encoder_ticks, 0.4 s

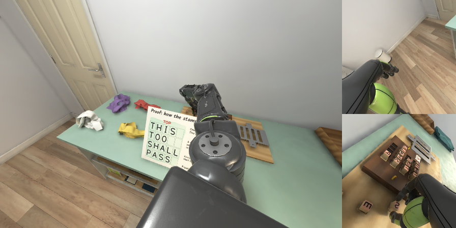R joints 73 75 -111 37 91 -89 135, 220 -750 42, 0 0 -100, -99 -15 0, 13, tips 15 27 124, 15 66 125, 6 44 74, -10 40 66, -21 39 60. L joints 90 52 -56 100 69 -97 40, 525 267 374, 0 0 -100, -100 0 0, 96, tips 15 12 123, 21 -106 124, 4 -106 125, -13 -107 122, -28 -104 102. Torso joints 456. Base. Head -60 40. Camera 65 -76 615, 38 -66 -65, -87 -50 0
2873,2896,785,2470,3081,1035,3583,13,15,27,124,15,66,125,6,44,74,-10,40,66,-21,39,60,3074,2639,1411,3188,2836,945,2507,96,15,12,123,21,-106,124,4,-106,125,-13,-107,122,-28,-104,102,456,0,0,2048,1362,2505

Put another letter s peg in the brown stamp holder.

2873,2896,785,2470,3080,1035,3583,2,15,35,124,15,59,125,6,44,74,-10,40,66,-21,39,60,3074,2639,1411,3189,2836,946,2507,96,15,12,123,21,-106,124,4,-106,125,-13,-107,122,-28,-104,102,456,0,0,2048,1364,2505
